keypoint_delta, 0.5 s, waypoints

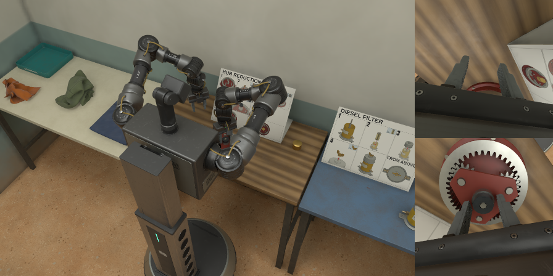R 4 1463 1282, 0 100 0, -90 0 -43, 44. L -130 1434 1484, 0 100 0, 95 0 30, 50. Base. Camera 1565, -5 75 66, 100 6 0

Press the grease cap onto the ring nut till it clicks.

R522475501 L500500500501499500501500500 B500500500
